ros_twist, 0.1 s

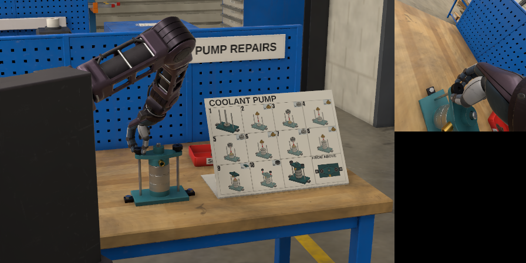R 248 -548 155, 0 0 -100, 100 3 0, 22, tips 13 22 104, 21 56 105, 4 56 105, -8 34 50, -18 34 45. Base. Camera -1015 493 712, 67 -68 -30, -71 -70 0

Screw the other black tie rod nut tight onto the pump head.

twist: {linear: {x: -0.002, y: 0.007, z: 0.000}, angular: {x: 0.03, y: -0.05, z: -2.07}}
gripper: {position: 0.007}
thumb: {thumb_x: 0.000, thumb_y: 0.000, thumb_z: 0.000}
index: {index_x: 0.000, index_y: 0.000, index_z: 0.000}
middle: {middle_x: 0.000, middle_y: 0.000, middle_z: 0.000}
ring: {ring_x: 0.000, ring_y: 0.000, ring_z: 0.000}
little: {little_x: 0.000, little_y: 0.000, little_z: 0.000}
cmd_vel: {linear: {x: 0.000, y: 0.000}, angular: {z: 0.00}}
